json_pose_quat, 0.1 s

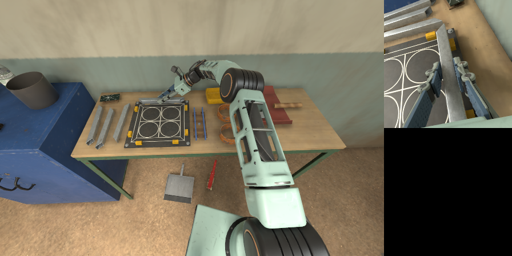R 579 484 877, -23 76 -61, 96 29 0, 25. Base. Camera -7 155 1453, 59 16 -79, 26 -97 0
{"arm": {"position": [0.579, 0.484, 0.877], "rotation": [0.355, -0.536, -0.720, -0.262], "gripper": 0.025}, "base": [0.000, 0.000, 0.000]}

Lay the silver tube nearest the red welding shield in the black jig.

{"arm": {"position": [0.577, 0.484, 0.873], "rotation": [0.355, -0.536, -0.719, -0.262], "gripper": 0.015}}
